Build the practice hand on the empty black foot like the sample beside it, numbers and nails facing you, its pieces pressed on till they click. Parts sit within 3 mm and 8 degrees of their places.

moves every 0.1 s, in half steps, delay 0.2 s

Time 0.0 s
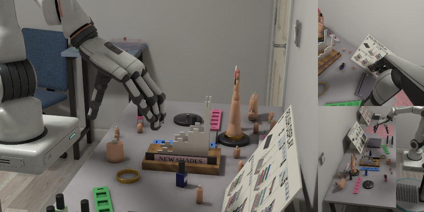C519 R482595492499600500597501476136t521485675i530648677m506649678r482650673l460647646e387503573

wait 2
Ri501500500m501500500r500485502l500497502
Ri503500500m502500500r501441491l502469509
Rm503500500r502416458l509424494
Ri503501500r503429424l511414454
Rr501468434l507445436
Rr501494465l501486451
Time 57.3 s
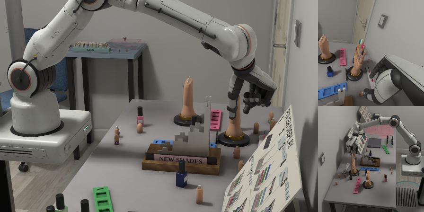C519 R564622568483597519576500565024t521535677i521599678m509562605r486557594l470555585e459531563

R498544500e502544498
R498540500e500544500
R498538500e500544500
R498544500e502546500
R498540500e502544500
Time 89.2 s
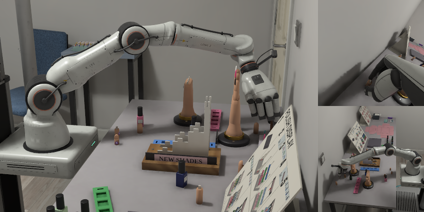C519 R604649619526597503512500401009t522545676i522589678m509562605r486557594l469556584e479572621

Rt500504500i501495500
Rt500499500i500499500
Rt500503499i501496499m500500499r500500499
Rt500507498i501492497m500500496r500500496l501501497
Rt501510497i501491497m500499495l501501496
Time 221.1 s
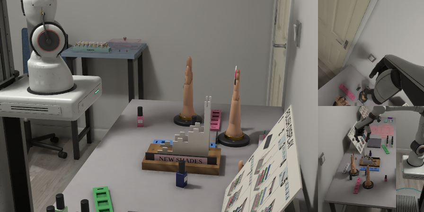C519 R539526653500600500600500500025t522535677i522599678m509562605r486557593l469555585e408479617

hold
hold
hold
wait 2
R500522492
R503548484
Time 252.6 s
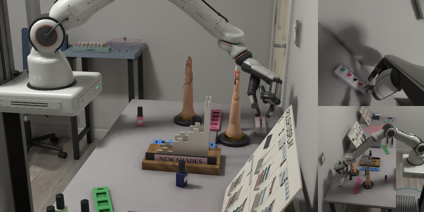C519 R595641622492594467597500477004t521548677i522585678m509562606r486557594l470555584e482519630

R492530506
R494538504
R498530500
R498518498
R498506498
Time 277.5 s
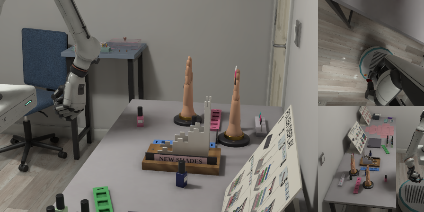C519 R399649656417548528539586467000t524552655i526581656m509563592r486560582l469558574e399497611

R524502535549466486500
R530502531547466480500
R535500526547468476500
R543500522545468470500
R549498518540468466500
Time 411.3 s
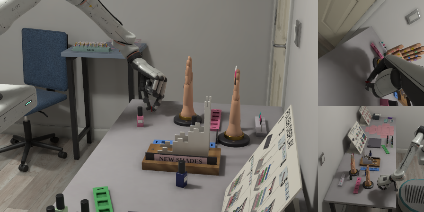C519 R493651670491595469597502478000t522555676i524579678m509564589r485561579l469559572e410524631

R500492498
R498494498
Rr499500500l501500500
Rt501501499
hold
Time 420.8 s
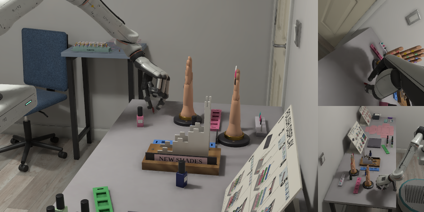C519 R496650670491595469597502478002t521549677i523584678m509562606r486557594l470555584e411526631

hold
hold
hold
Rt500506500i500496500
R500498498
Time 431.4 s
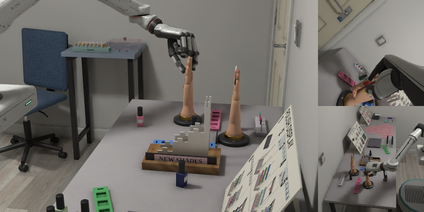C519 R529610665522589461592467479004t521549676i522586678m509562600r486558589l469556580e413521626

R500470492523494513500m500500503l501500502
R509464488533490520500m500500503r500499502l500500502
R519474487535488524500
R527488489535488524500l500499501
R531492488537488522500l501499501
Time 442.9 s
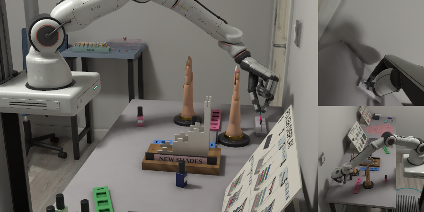C519 R598645647492594467597500477000t521557676i523576678m509564589r486560580l469560572e485531642

R488422503
R476414503
R460406510500500498500
R441414517498500498500
R427424520498500498500
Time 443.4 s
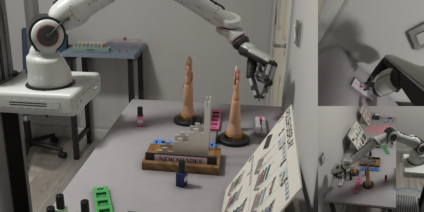C519 R594627648493594467597499477000t521557676i523576678m509564589r486560580l469560572e477517641

R423432518498500498500
R417432518500500498500
R415434518500500498500
R413434516498500498500
R413440514
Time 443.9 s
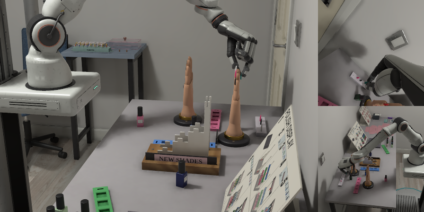C519 R574608654498594466597494478000t521557676i523576678m509564589r486560580l469560572e459497640

R411442514498500500500
R406444512498500500500
R406450508498500498500
R404458507
R400468507500500500500
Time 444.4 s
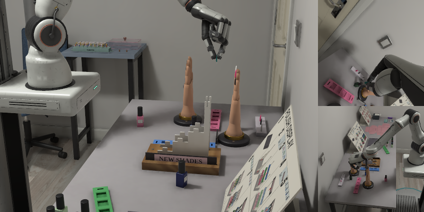C519 R551592657502594465597490479000t521557676i523576678m509564589r486560580l469560572e437484635

R402476505500500498500
R418486502
R442496499498500500500
R470502497
R488502499
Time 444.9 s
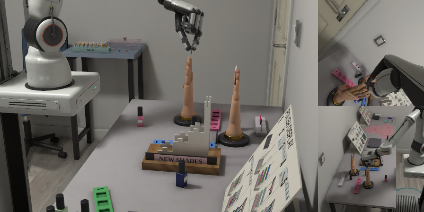C519 R529587659506593465597487480000t521557676i523576678m509564589r486560580l469560572e421479627

hold
R498500498500502502500
hold
hold
R498498498
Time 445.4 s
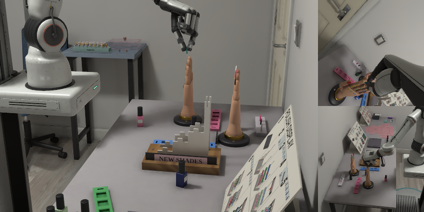C519 R527587659504593464597488479000t521557676i523576678m509564589r486560580l469560572e421479627

hold
R498500498
R500506498
R500512498500498500500
R500514498
R502514498
R504512498
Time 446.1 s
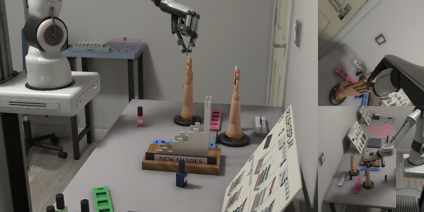C519 R528590659504593464597488480000t521557676i523576678m509564589r486560580l469560572e421479628

R506508496500500498500
R500506496497500486500
R494506496497500474500
R490504500497500470500
R492502500497500476500
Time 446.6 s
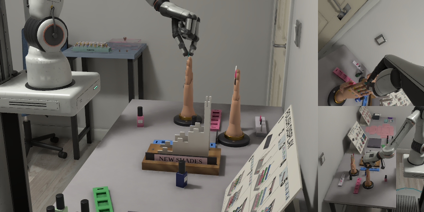C519 R529592658513592463596478480000t521557676i523577678m509564589r486560580l469560572e422479629

R496502500497500486500
hold
hold
hold
R500502496
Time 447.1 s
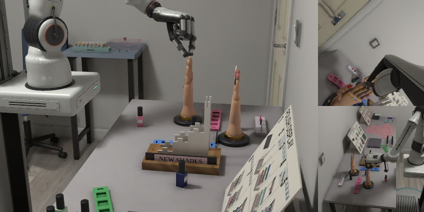C519 R528593659523589461593467481000t521557676i523577678m509564589r486560580l469560572e422479630

R500504496
R500506496
R500504498
R498504498
R498502498
R500502498
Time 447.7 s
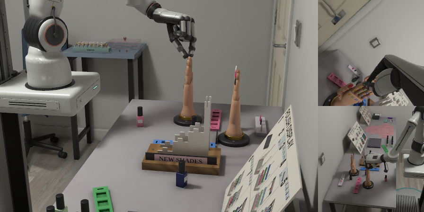C519 R528594659523589461593467481000t521557676i523577678m509564589r486560580l469560572e422480631

hold
hold
hold
R498502496498500494500
R496504496497500488500
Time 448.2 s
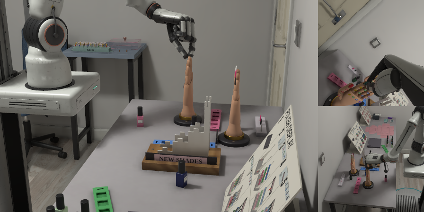C519 R528594659523589461593467481000t521557676i523577678m509564589r486560580l469560572e423480631

R496504498497500486500
R498504496497500486500t503509497i502489496r499501499
R498504496497500488500
R498504498500500490500
R500504498500500494500
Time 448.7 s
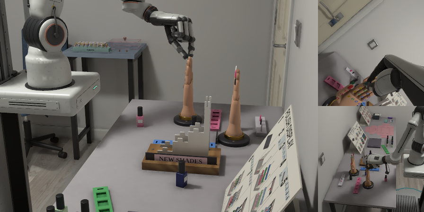C519 R528594659532586460589458482000t521557676i523577678m509564589r486561579l469560572e423480633

hold
hold
hold
Rt501505499i501495498
Rt500499500i500499500
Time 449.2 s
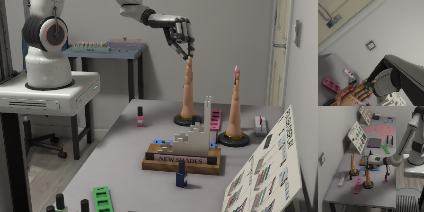C519 R528595659535584459587455482000t521557676i523577678m509564589r485561579l469560572e424480634

R500498496i500501500
Rt500498500i500501500
Rt501498500i500502500
Rt500498500i499503500
Rt501493500i499507500m500498506r500498505l501498504
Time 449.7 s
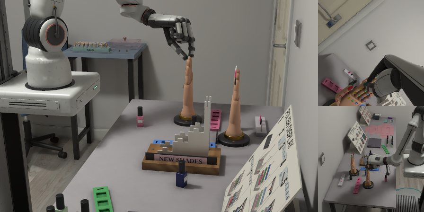C519 R528595658535584459587455482000t521554677i523579679m509564589r485561579l469560572e424480634

Rt500494500i499506500m500499506l500498504
Rt500496500i499504500m499498511r501496506l501497508
Rm499500506r500499507l500499505
Rm499501506l501500505
R500498498m500500503r500500506l501500502
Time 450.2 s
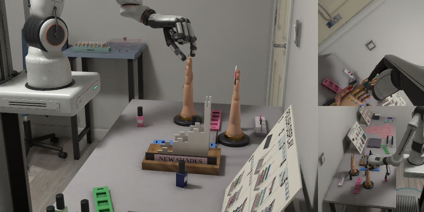C519 R528595658535584459587455482004t521548677i522585678m509562599r486557587l469556579e424480634

R500486496508498508500m500500503r500500503l501500502
R504470492521494523500m500500503r500500503l500500502
R509464488531492531500m500500503r500500502l500500502
R519474487536490532500
R525488489533490530500l501499501
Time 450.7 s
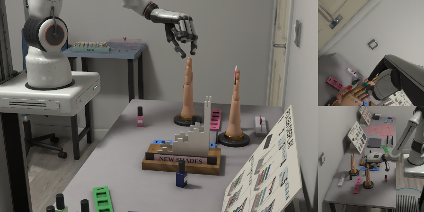C519 R529591658524593472593470480005t521548677i522585678m509562604r486557593l469557583e417478625

R528492491531490527500m500500501
R524494491527492523500l501499501
R520496491521494517500
R510502494512496509500
R502506496
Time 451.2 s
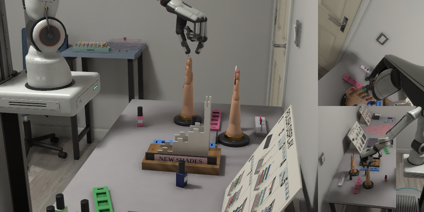C519 R534590657501600498599499483005t521548677i522585678m509562605r486557594l470555585e416478621

R496514498
R498518498
R498524498
R496530496
hold
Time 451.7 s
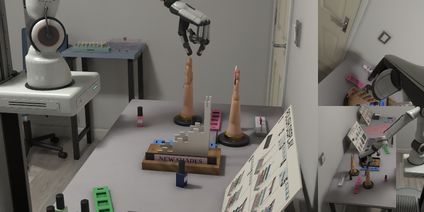C519 R535592658500600501599500484004t520549676i522585678m509562605r486557594l470555585e418478621

Rt502497502
hold
Rt503496502
R498520494t503495502
R498500494
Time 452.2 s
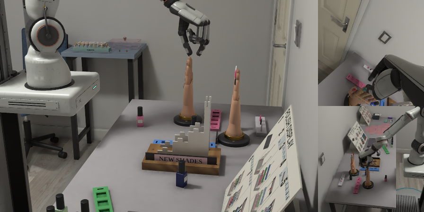C519 R534592658500600501599501484002t520550676i522585678m509562605r486557594l470555585e418478621

R508486492498502498500t503494502
R527486485494502498500
R549494476490502500500t500500499
R570506467488502501500t498502499
R584516458488502501500t498503499
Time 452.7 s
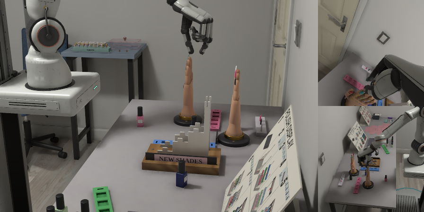C519 R542590654499600495598501483007t523545677i522585678m509562605r486557594l470555585e421479622

R586522452486504501500
R584526450486504501500
R580530448486502501500
R577534444486502499500
R573538442486502499500
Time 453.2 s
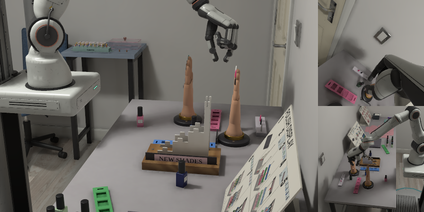C519 R565598640495598483598502480005t521548677i522585678m509562606r486557594l470555585e443485627

R569540443486502499500
R569544439488504499500
R565548439488502499500
R559550439488502499500
R553558443488502499500
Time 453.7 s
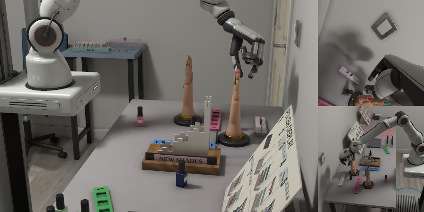C519 R584610624492596473598502478005t521548677i522585678m509562606r486557594l470555585e462497627

R546570450490502498500
R532584462
R515590479496500498500
R504584494
R500568500
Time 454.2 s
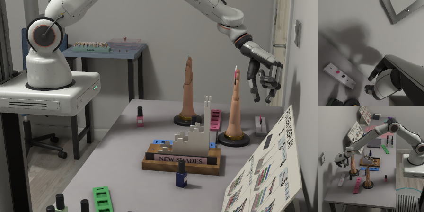C519 R593629614491594467597502477005t521548677i522585678m509562606r486557594l470555585e477512626

R498546500
R498522500
R498508500
hold
hold
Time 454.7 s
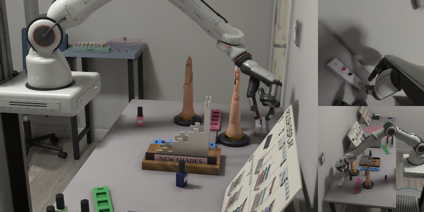C519 R593641614492594467597500477005t521548677i522585678m509562606r486557594l470555585e481518627

hold
R498512500
R500528502
R500536502
R498530500
R498516498
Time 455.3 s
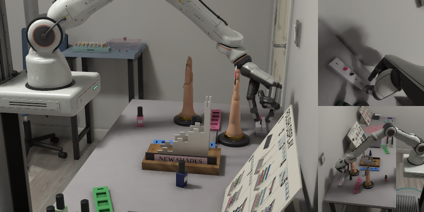C519 R593646615491594467597501477005t521548677i522585678m509562606r486557594l470555585e483521627

R498506498
hold
hold
hold
hold
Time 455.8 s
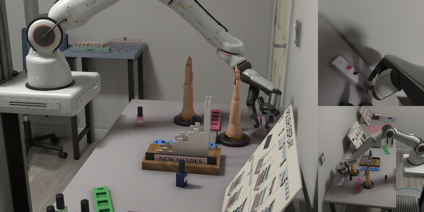C519 R593649615492594467597500477005t521548677i522585678m509562606r486557594l470555585e484522627

hold
R496498498t500505500i501494500
hold
Rt500505500i501494500
Rt500505500i501494500
Rt500505500i501494500
Rt500505500
Rt500502499i500496499
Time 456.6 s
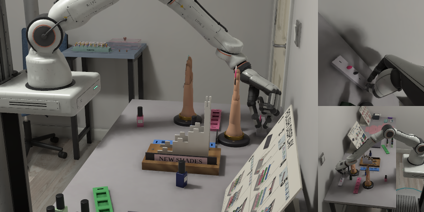C519 R593649615492594467597500477000t521554677i523578679m509562606r486557594l470555585e484522627

Rt501505497i501493497m500500498r500500498l500500498
R498496498t501509496i502489496m500499495r500500496l501500496
R498494498t501511496r500500496l501501496
R498490498m500500495r500500496l501501496
R496488498t501510497m500500495r500500496l501501496
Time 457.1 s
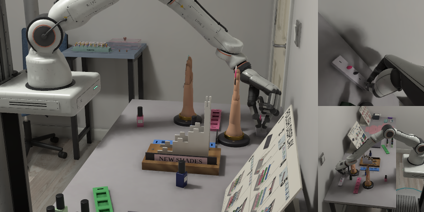C519 R593648615492594467597500477000t522555676i524575678m509562602r486557591l470555582e483522627

R498486498r500500496
R498490498m500500496r500501496l500501497
R498492498m500500496r500501496l500501497
hold
Rm500500496r499501496l500501497
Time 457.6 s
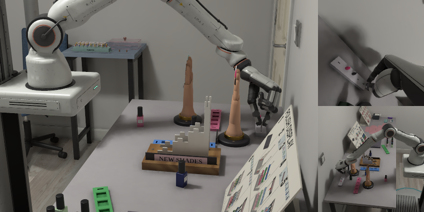C519 R593646615492594467597500477000t522556676i524575679m509562595r486557585l470557577e483520627

hold
Rm500501497r499502498l500501498
hold
Rm500502498r500502499l500501499
hold
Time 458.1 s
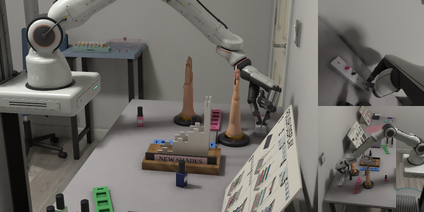C519 R593646615492594467597500477000t522556676i524575679m509563589r486560580l469559572e483520627

R498494498r500502499
R498474498
R496450500
R496422500
R496406500
R494396504
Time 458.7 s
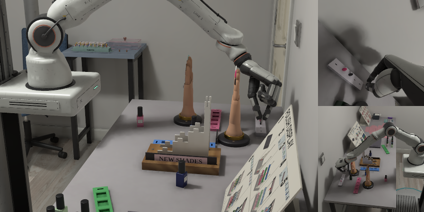C519 R593636615492594466597500477000t522556676i524575679m509564589r486561580l469560572e479515627

R484398511500500500500
R467408526500500498500
R452418538
R438430547500500498500
R430438551
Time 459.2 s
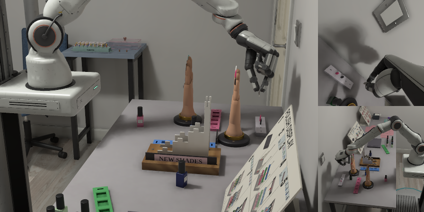C519 R585609621495594466597498478000t522556676i524575679m509564589r486561580l469560572e466501627

R424444554498502498500
R424448552
R420454550500500500500
R414456550500500498500
R410458548500500498500
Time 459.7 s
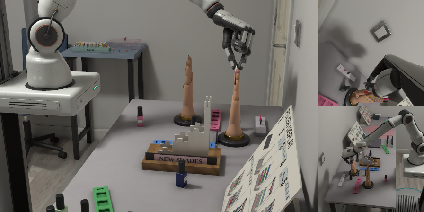C519 R568596634498594466597494478000t522556676i524575679m509564589r486561580l469560572e448488630

R412464544500500498500
R408468542
R404472541498502500500
R404478537498500498500
R407484532500500498500
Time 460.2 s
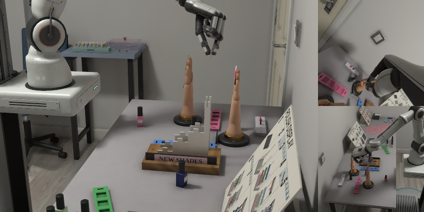C519 R544587647502594465597490478000t522556676i524575679m509564589r486561580l469560572e428480628

R425490522
R447498515500502502500
R468502508
R486502503
R498500498500500502500
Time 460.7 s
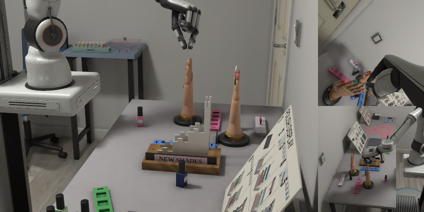C519 R527585653504593464597487478000t522556676i524575679m509564589r486561580l469560572e417478624

hold
hold
Rt502510497
hold
hold
